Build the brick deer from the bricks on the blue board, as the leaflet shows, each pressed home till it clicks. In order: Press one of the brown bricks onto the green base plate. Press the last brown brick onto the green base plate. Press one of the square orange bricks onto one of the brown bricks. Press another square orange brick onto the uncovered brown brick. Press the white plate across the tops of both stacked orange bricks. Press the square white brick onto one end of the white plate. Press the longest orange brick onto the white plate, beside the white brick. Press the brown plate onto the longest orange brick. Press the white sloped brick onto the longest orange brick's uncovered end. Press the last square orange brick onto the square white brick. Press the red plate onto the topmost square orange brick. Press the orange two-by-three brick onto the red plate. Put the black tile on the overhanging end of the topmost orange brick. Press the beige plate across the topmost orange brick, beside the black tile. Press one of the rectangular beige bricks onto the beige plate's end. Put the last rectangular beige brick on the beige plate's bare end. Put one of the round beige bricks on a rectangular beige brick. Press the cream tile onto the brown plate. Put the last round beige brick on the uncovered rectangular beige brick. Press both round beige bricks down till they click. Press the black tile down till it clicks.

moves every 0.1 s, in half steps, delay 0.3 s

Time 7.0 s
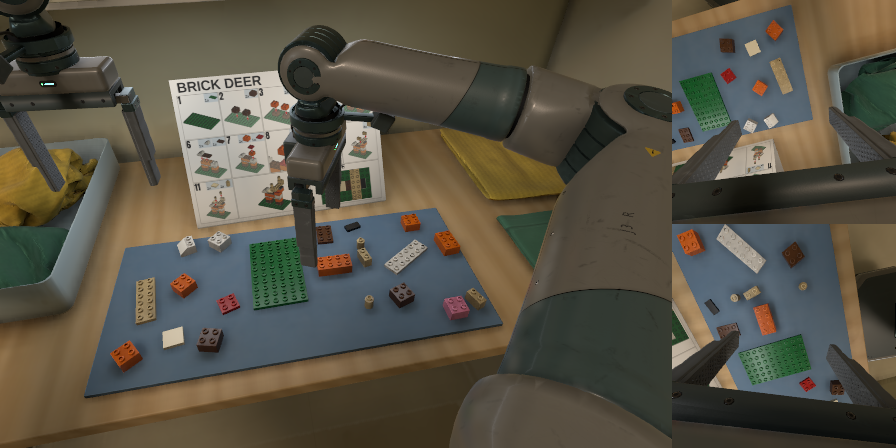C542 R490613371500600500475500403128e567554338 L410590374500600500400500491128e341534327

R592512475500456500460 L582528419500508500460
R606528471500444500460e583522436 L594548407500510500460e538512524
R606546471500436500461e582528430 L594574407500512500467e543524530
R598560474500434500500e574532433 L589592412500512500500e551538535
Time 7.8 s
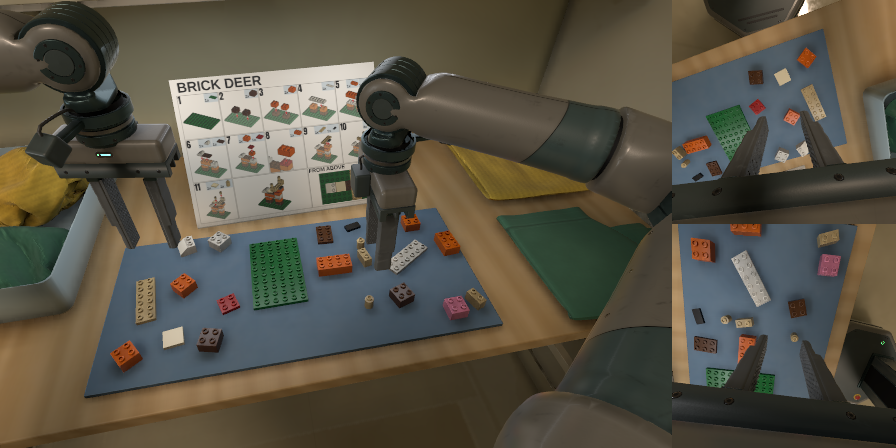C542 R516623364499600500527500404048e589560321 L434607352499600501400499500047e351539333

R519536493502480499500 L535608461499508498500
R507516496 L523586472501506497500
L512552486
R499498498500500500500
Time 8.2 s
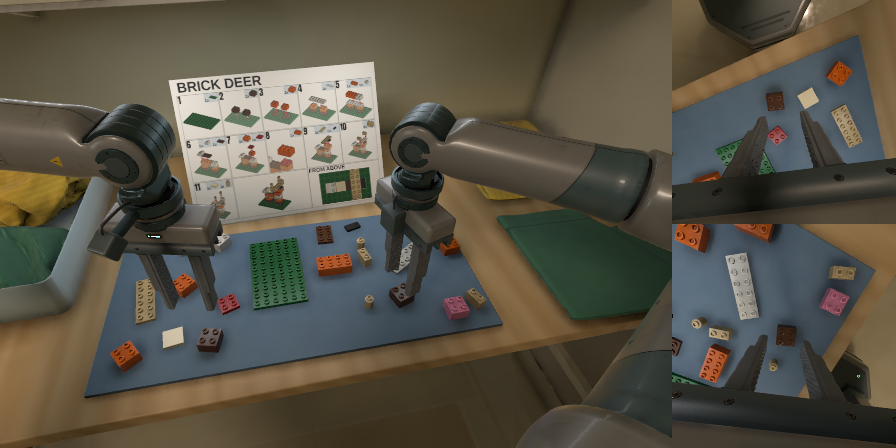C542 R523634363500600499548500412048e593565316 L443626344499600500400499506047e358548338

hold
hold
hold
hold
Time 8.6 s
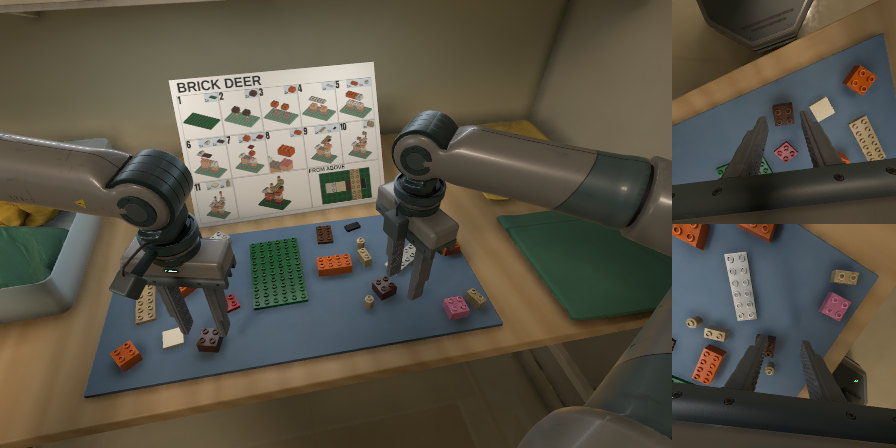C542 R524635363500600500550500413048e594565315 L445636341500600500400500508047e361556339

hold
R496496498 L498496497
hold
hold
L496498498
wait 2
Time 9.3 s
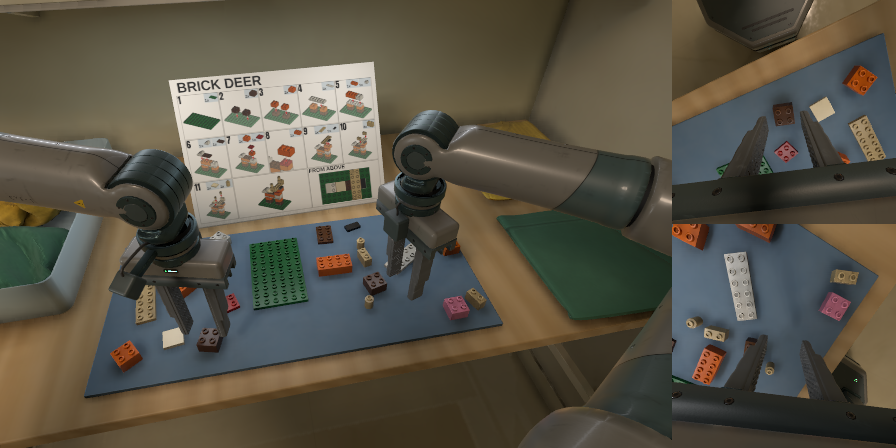C542 R524635363500600500550500413048e594565315 L445635341500600500400500508047e361556339

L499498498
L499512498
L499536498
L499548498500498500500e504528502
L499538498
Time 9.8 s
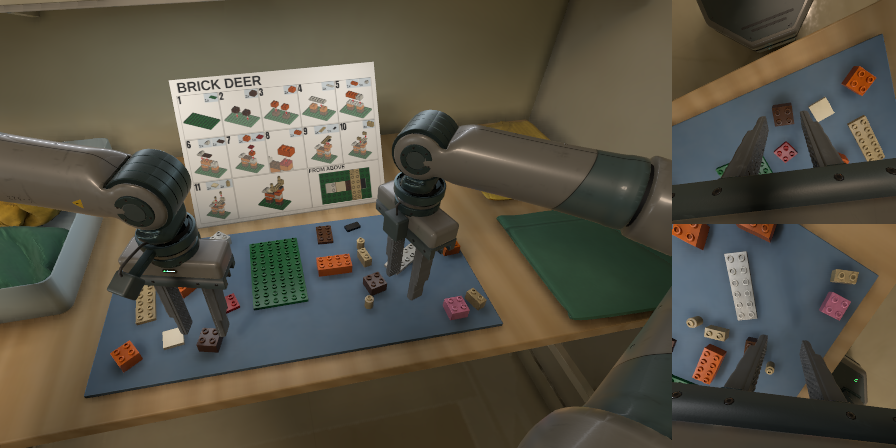C542 R524635363500600500550500413048e594565315 L445635341500600500400500508047e360556339

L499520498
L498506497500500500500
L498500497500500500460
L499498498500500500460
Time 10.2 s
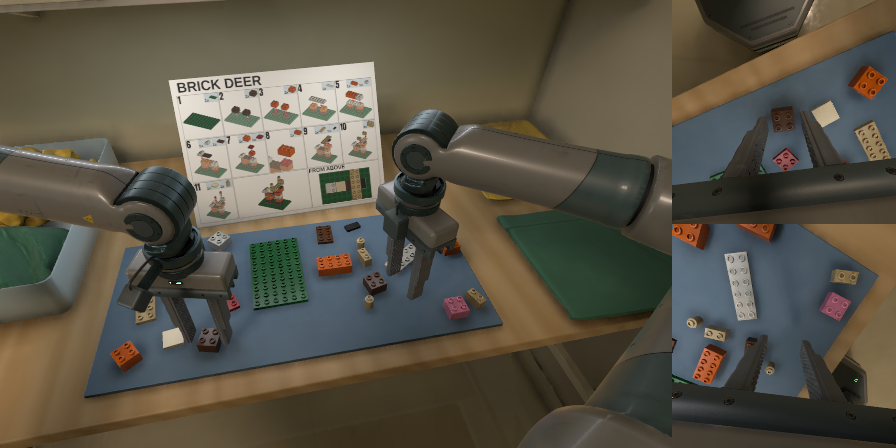C542 R524635363500600500550500413048e594565315 L445642341500600500400500507047e361560339

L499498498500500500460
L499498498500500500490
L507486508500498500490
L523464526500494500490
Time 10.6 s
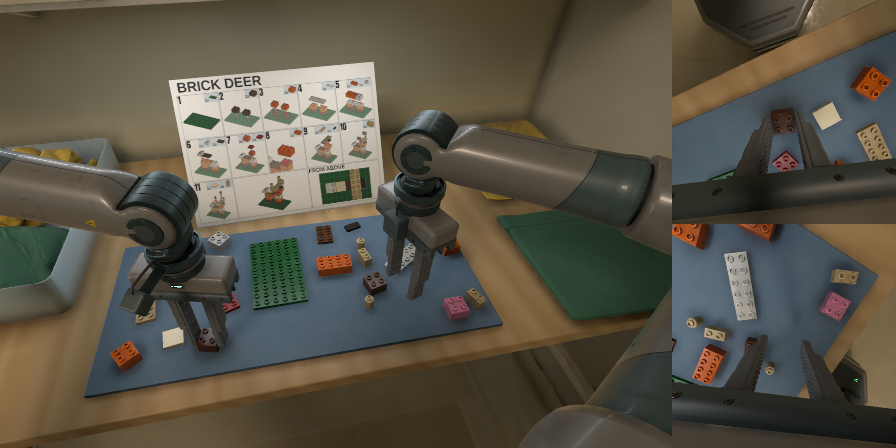C542 R524635363500600500550500413048e594565315 L445643341500600500400500507031e361560339

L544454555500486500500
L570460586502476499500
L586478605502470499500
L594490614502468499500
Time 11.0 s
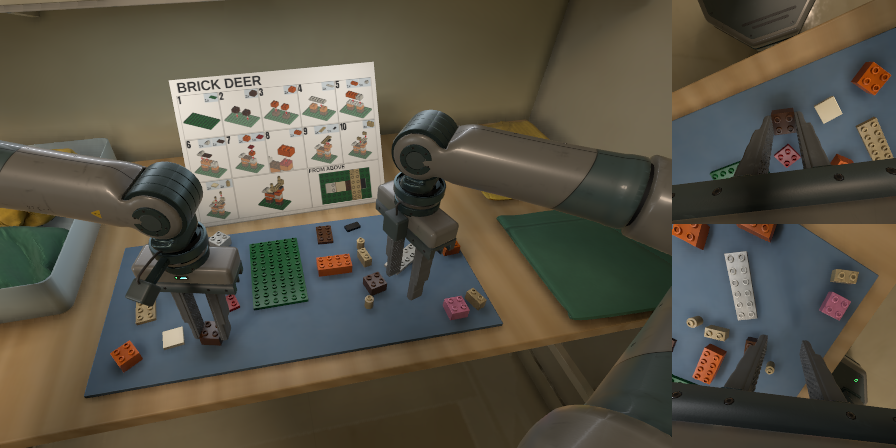C542 R524635363500600500550500413048e594565315 L447640344500600500400500505030e363559340

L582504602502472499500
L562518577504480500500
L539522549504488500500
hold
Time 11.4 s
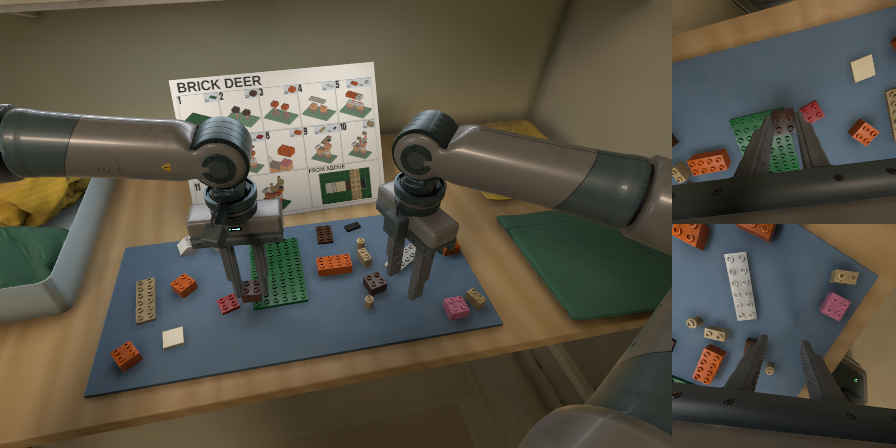C542 R524635363500600500550500413048e594565315 L462636362500600499401499487030e377557343

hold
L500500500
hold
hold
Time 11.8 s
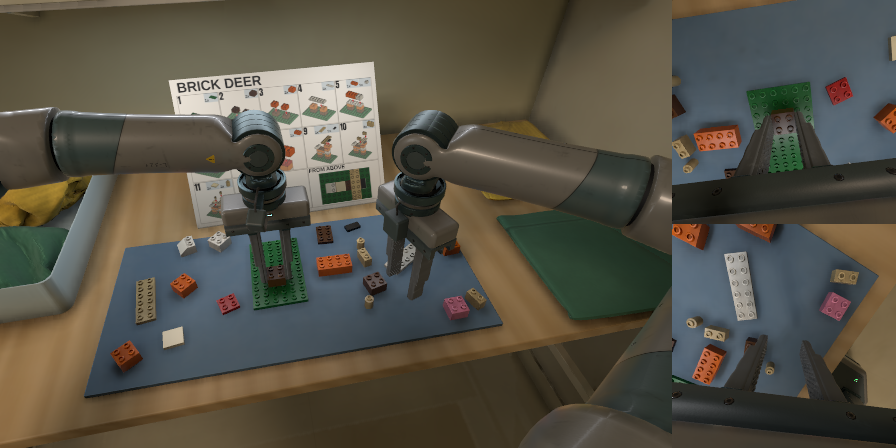C542 R524635363500600500550500413048e594565315 L468639371500600500402500480030e389560344

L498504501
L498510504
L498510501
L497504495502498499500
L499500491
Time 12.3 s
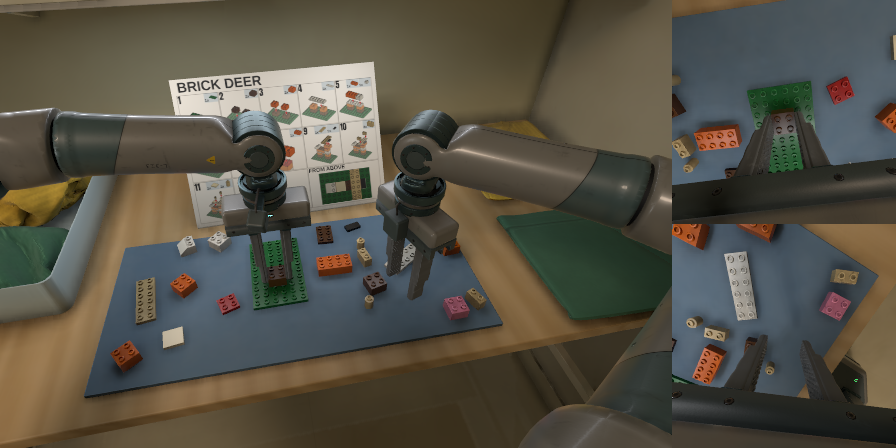C542 R524635363500600500550500413048e594565315 L469639371500600500402500480030e389560344

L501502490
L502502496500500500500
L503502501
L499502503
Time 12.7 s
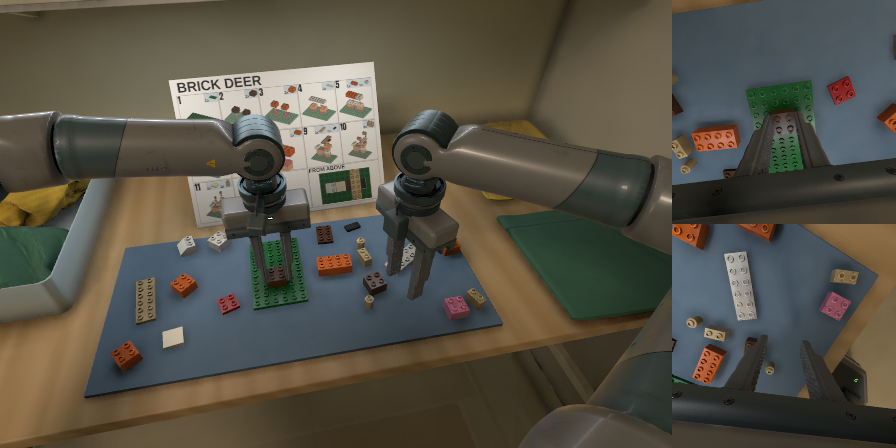C542 R524635363500600500550500413048e594565315 L468640371500600501402500479030e388561344

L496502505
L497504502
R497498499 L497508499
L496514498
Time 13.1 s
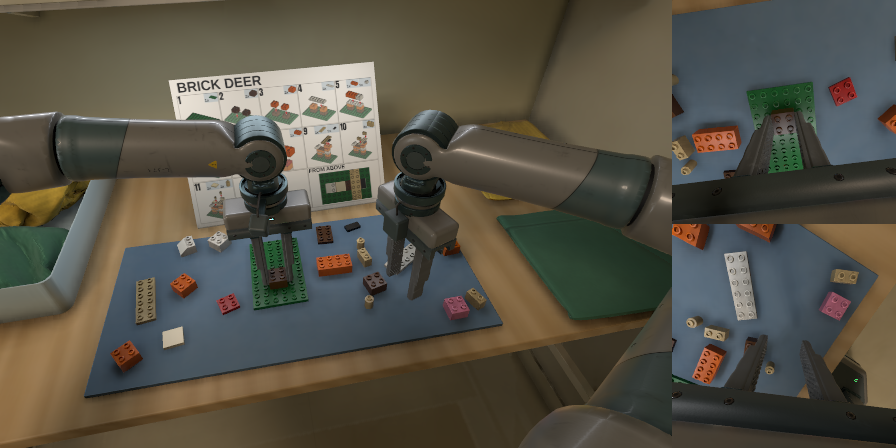C542 R524635362500600500550500413048e594565315 L469641371500600501402500480030e389561344

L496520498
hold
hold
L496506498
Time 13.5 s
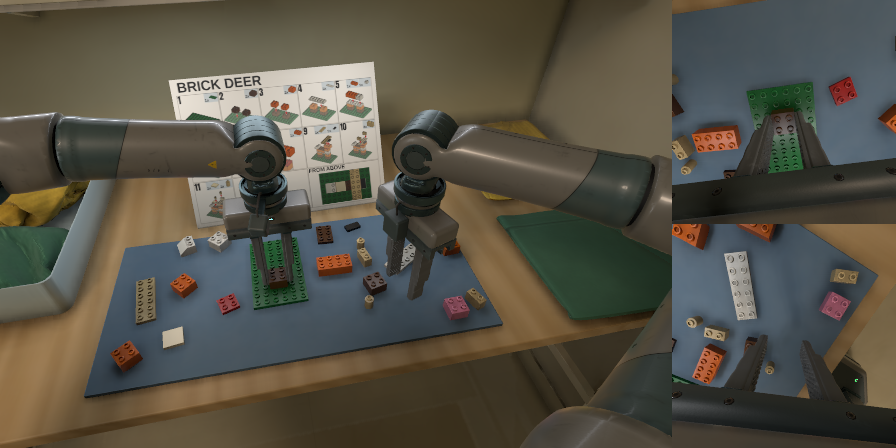C542 R524635362500600500550500413048e594565315 L469641371500600501402500480030e389562344

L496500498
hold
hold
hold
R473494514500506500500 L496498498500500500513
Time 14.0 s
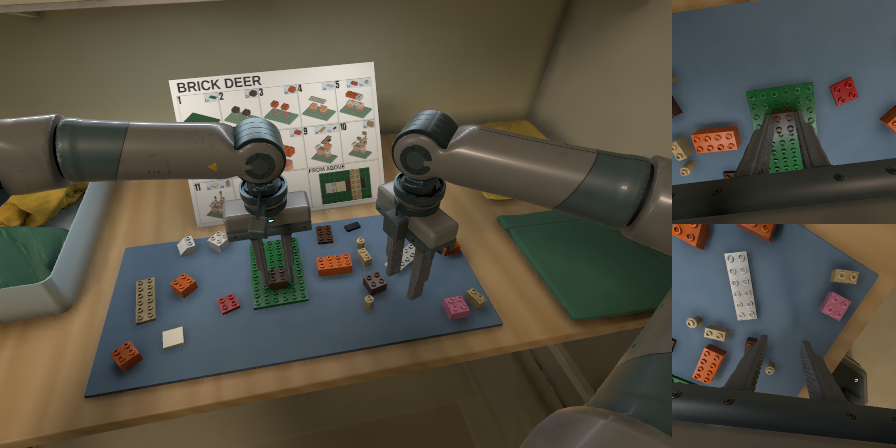C542 R524635363500600500550500413048e594565315 L469641371500600501402500480030e389562344

R449492528500510500500 L496494498
R434496537500512500500 L492466495500498500500
R439500534502512499500 L485438490500496500500
R461502521 L454430467500486500500
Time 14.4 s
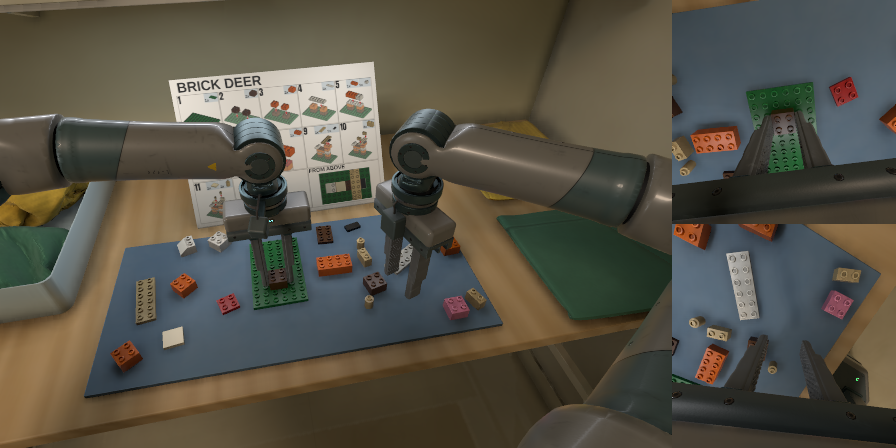C542 R520635365500600500548500412048e591565318 L469641371500600501402500480043e388562344

L420444443500476500500
L393462426500468500500e386468484
L383476421498464501504e380476478
L381488417497460499500e380480471
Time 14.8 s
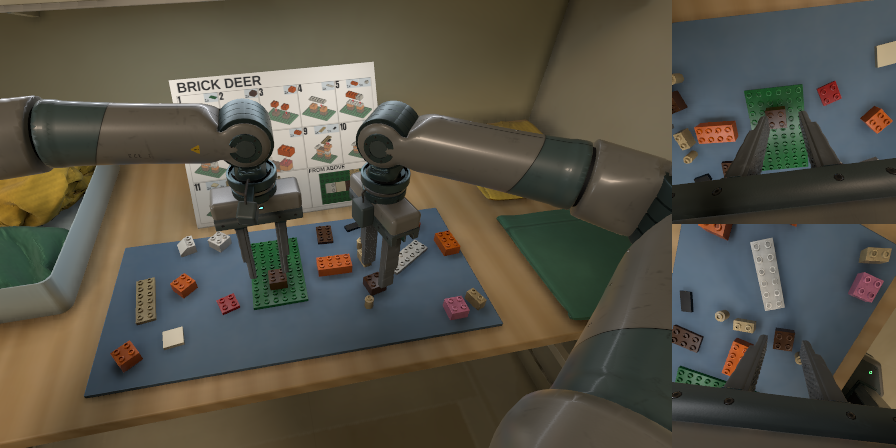C542 R513635369500600500543500410048e585566324 L464633368500600501403500475043e385557343

L381496417497460499500e379488465
L380502416497460499500
L378506417497460502500
L383514421497462502500
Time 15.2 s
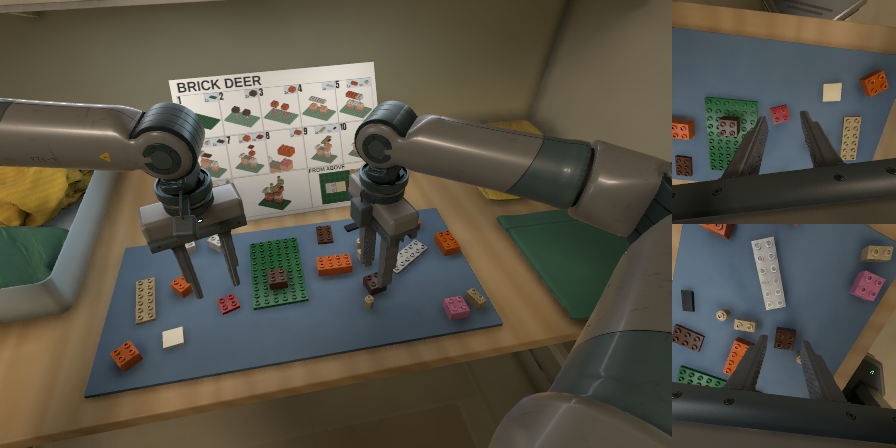C542 R512635369500600500543500410048e585566325 L445629355500600501411501454047e364551340

L393520426498466501500
L416528441497474499500
L439532457498482501500
L466524474498490501500
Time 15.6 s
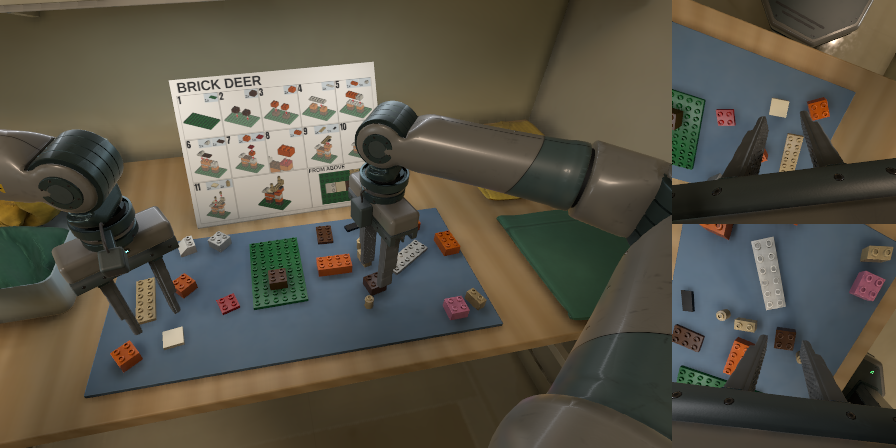C542 R512635369500600500543500410048e585567325 L424630341500600501424501435047e343551332

hold
R499498498
hold
L499500498
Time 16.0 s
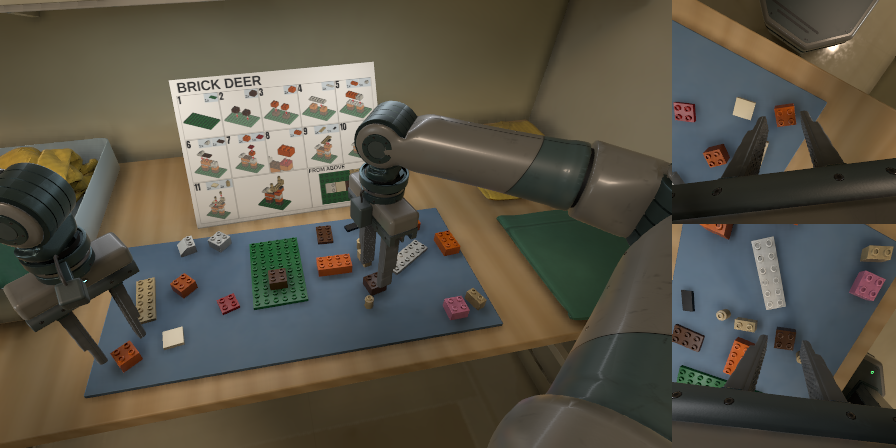C542 R512635369500600500543500410048e585567325 L414635334500600500431500427047e331555325

R499502498
R499524498
R501544497 L499498498
R500544496e495516503
R501528497
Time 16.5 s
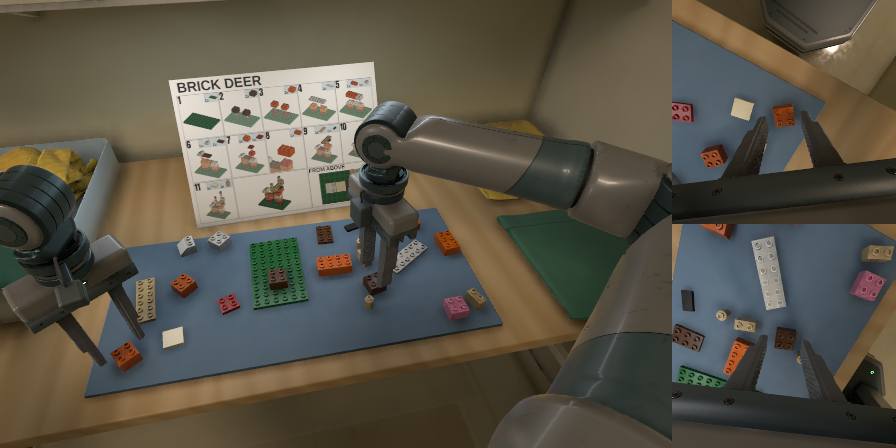C542 R512636370500600500543500410048e585567325 L414635334500600500431500427047e331555325

R499512498
R499502498500500500460
R499500498500500500460
R499498498500500500460
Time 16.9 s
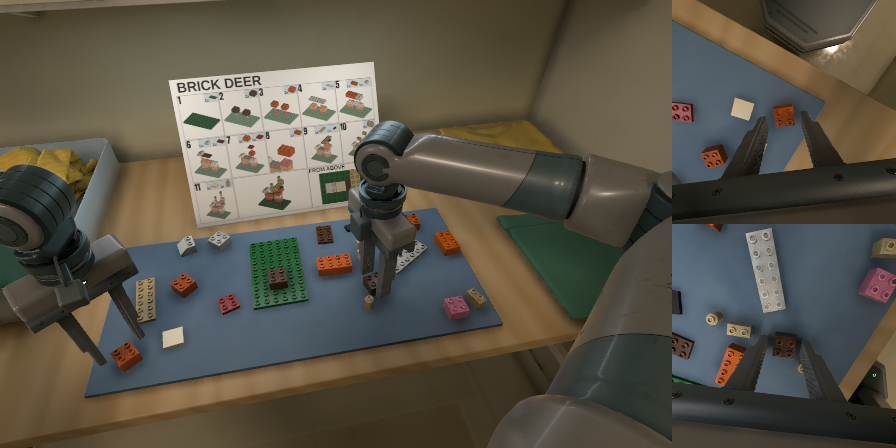C542 R512643369500600500543500410048e585569325 L414635334500600500431500427047e331555325

hold
R496492498500498500500
R487468501500490500500
R472442507500478500500
R444438519500458500500
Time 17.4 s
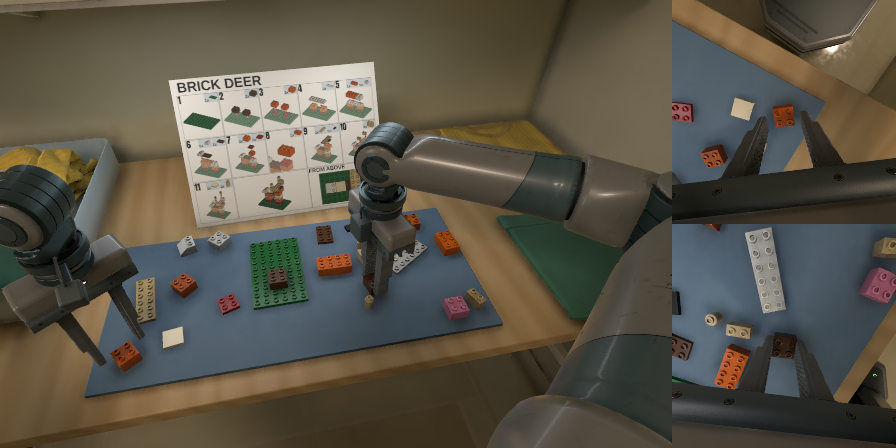C542 R512643369500600500543500410031e585569325 L414635334500600500431500427047e331555325

R421454528500440500500
R407472532500428500500
R408484534500426500500
R410490533502426499500e421492554
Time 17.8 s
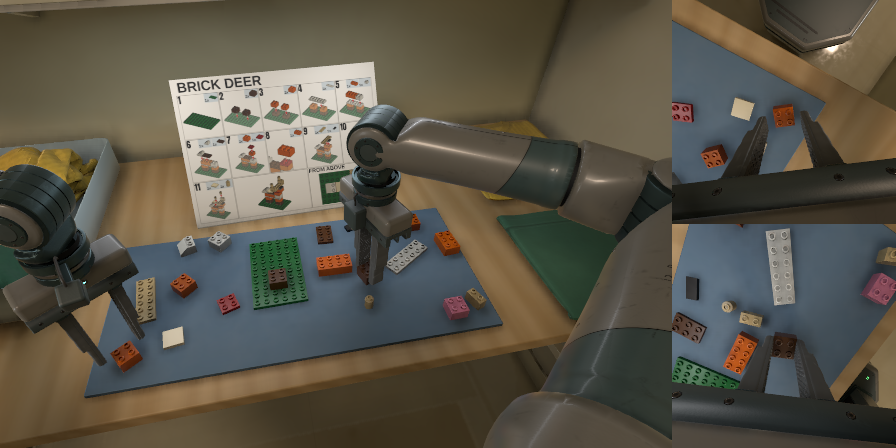C542 R506635371500600500558500418031e578566330 L414635334500600500431500427047e331555325

R412494532503426501500
R411496530503424501500
R411502530501424502500
R407508532500426500500
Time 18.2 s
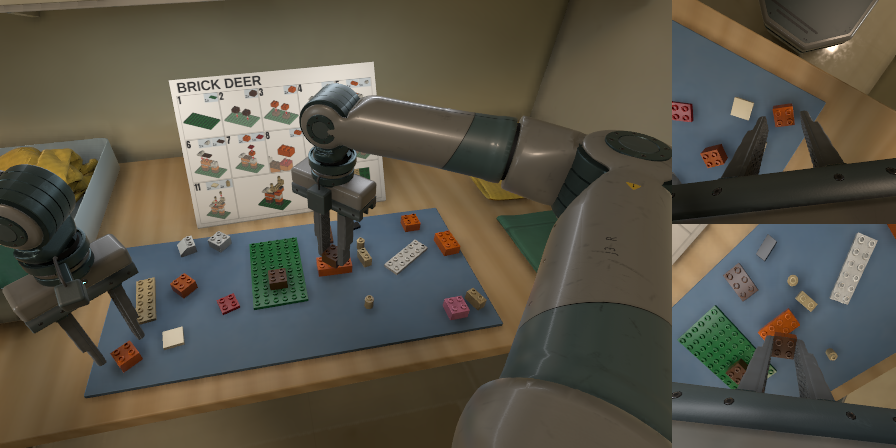C542 R492632377500600499585499447031e568565338 L414635334500600500431500427047e331555325

R408516534500428500500
R423528527503442501500
R446538518503458501500
R473532509503478501500
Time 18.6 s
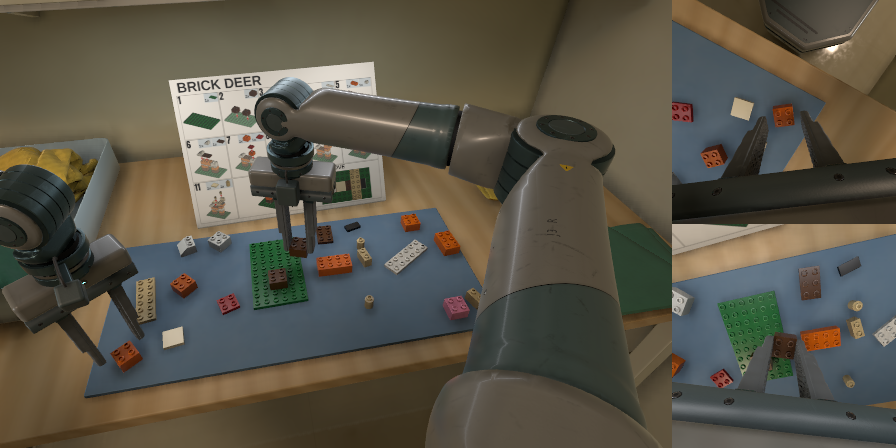C542 R477633383500600499599500490031e553565346 L414635334500600500431500427047e331555325

R490516503501490502500
hold
hold
hold
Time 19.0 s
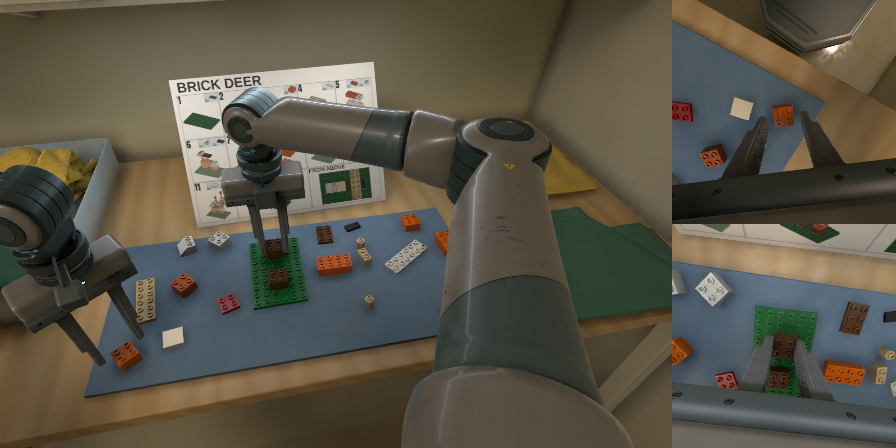C542 R465639387501600500598499519031e542569350 L414635334500600500431500427047e331555325

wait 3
R502498499
hold
hold
R503506493
R503510489
R503510493
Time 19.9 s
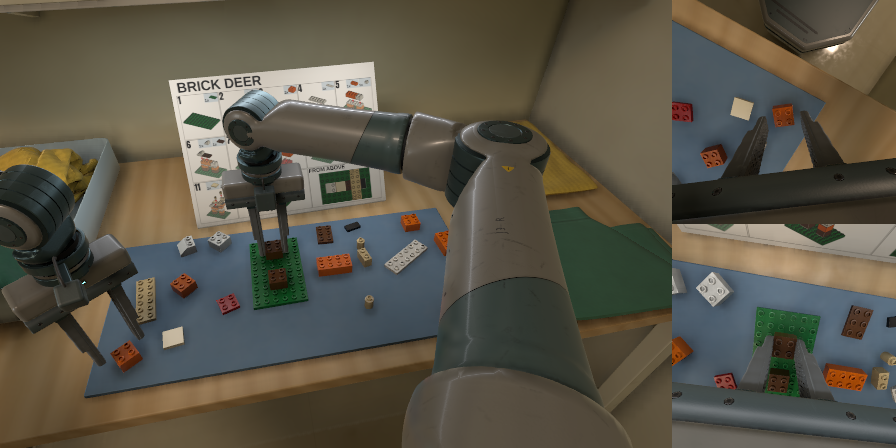C542 R465639387500600500598500520031e542569350 L414635334500600500431500427047e331555325

R503504501500498500500e500496500
R500502504e492498502
R499502505e492500502
R497502499
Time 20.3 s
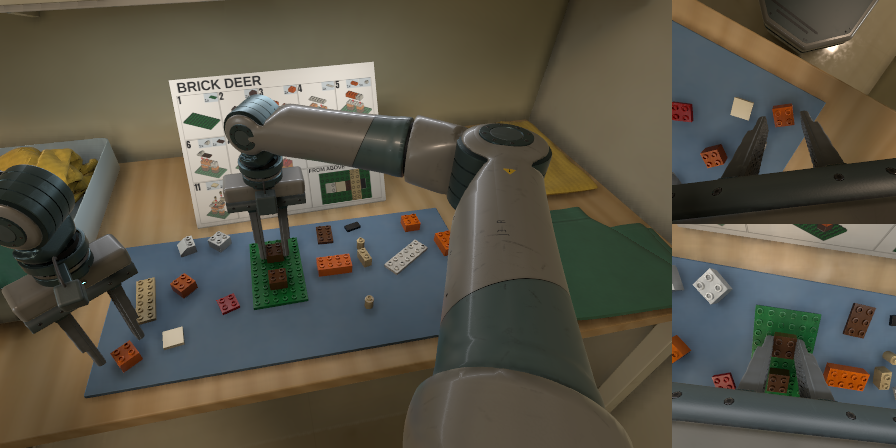C542 R466640386500600500598500520031e543570349 L414635334500600500431500427047e331555325

R497504495
R499504491
R501504490
R503508493
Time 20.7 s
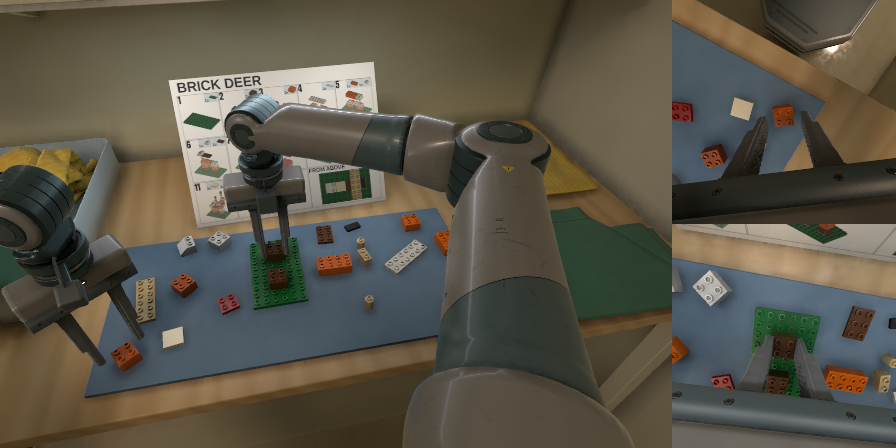C542 R466640387500600500598500521031e542569350 L414635334500600500431500427047e331555325

R502510499
R502516499
R502520499
R502520499
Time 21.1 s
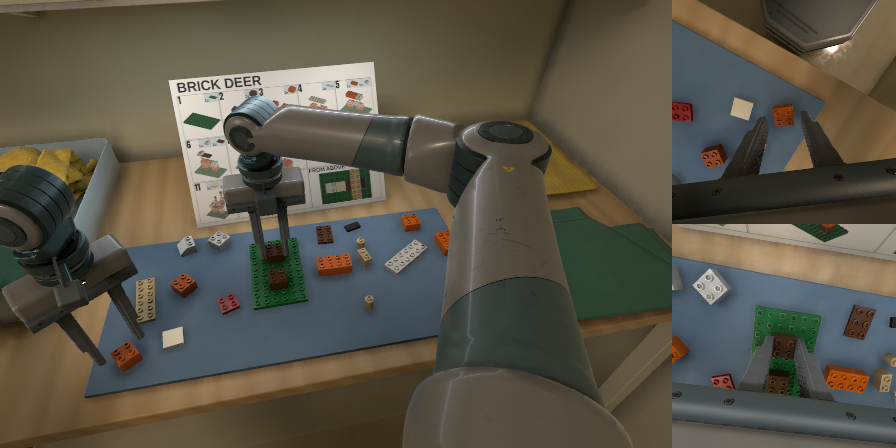C542 R466641386500600501598500521031e543569350 L414635334500600500431500427047e331555325

R502514499
R502508499
R502502499
R502500499
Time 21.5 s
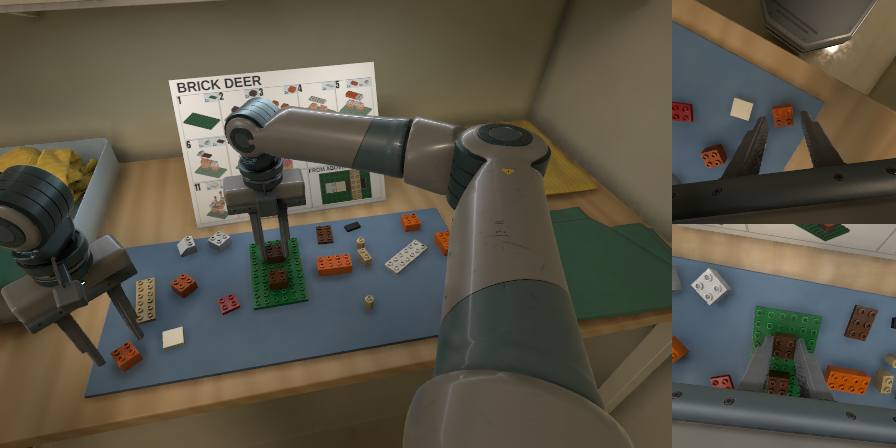C542 R466641386500600500598500521031e542570350 L414635334500600500431500427047e331555325

hold
hold
L498524501
L497546502
L497548502500502500500
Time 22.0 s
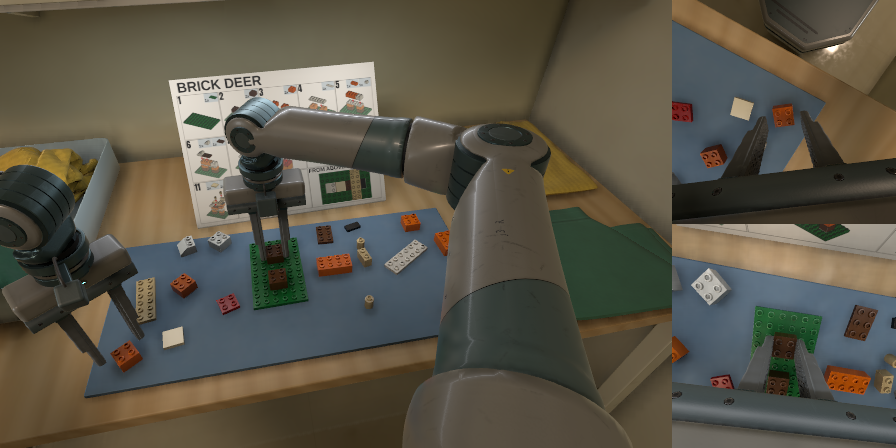C542 R466641386500600500598500521031e543570350 L414635334500600500431500427047e331555325

L497530499
L499512498
R501500497500500500513 L501504497500500500460
L502500499500500500460e501498502
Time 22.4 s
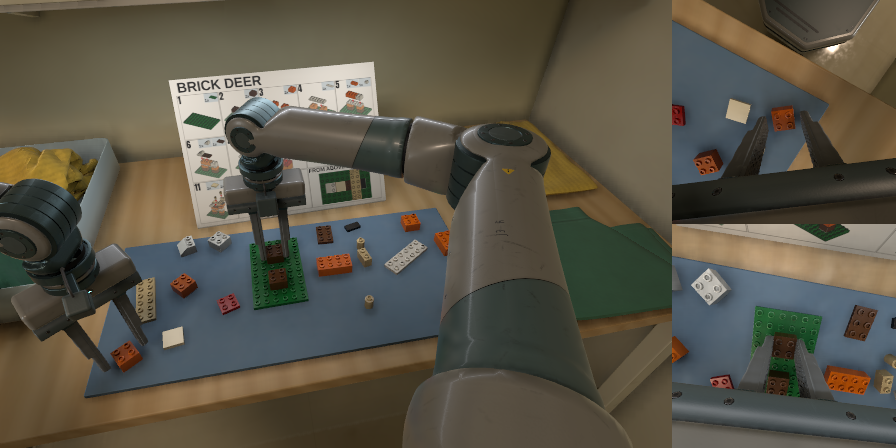C542 R466641386500600500598500521031e543570350 L414642334500600500431500428047e331560325

L502500499500500500460e500494500
L501498497500500500490
R501494497 L501498497500500500490
R502460499500502500500 L501498497500500500490
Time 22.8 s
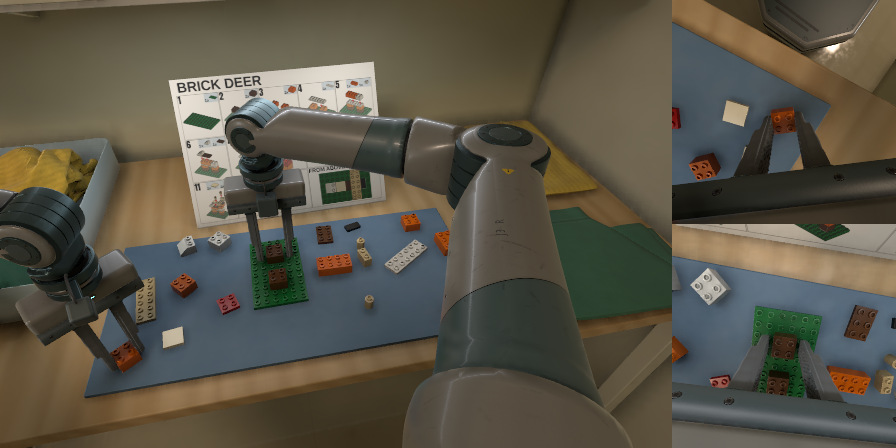C542 R466642386500600500598500521044e543570349 L414643334500600500431500428030e331560325

R509432499500508500500e503460501 L503494501
R546420498500522500500 L518470510500504500500
R588430499500538500500 L540444525500512500500
R626454500500552500500 L577438547500524500500
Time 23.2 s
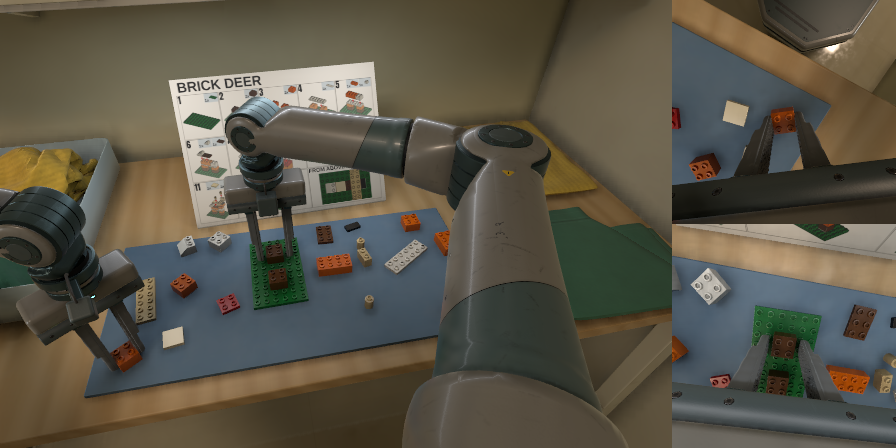C542 R466640386500600500598500520044e543569350 L414643334500600500431500428030e331559325

R640472500500558500504 L608446568501532502500
R644488500500564500500e604492447 L627462580501540502500
R644498500500566500500 L635472585502544499500
R643506498499566498500 L635480585502546499500
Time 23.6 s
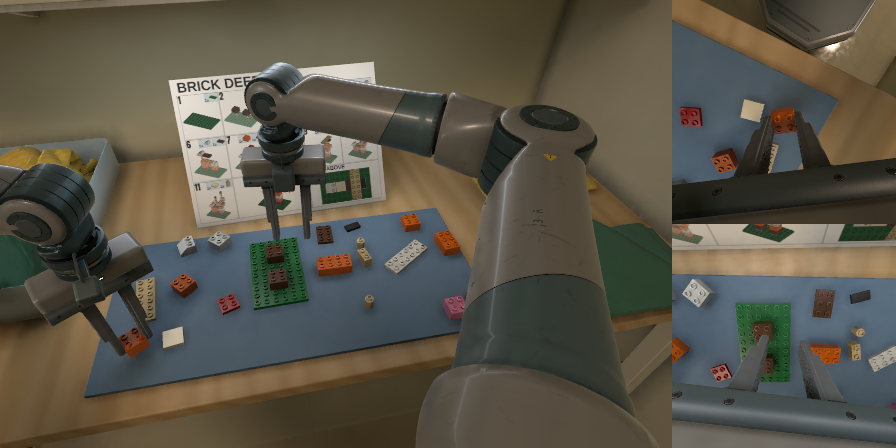C542 R478628387500600500600500501044e553563346 L420636338500600500426500432030e337554329

R641510498499566498500 L635486585503546498500
R633522497499560498500 L631498583503542498500
R623532499500554500500e563510446 L623506581503538498500
R592542498500542500500e544514460 L597518565503530498500
